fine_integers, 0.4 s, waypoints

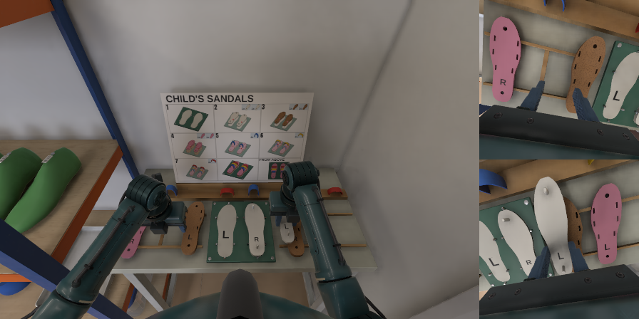R 461 -133 56, 7 -1 -100, 0 -100 1, 36. L 441 192 54, 18 0 -98, 1 -100 0, 55. Base. Head 0 43. Camera 112 0 625, 73 0 -68, 0 -100 0
46066,-13318,5556,31333,49,1026,3598,44097,19191,5446,31257,104,2802,5536,0,0,0,10,7509

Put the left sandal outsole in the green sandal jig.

44828,-1145,5582,31360,72,1026,3434,44111,19197,5471,31255,102,2813,5536,-5,8,0,-4,7509
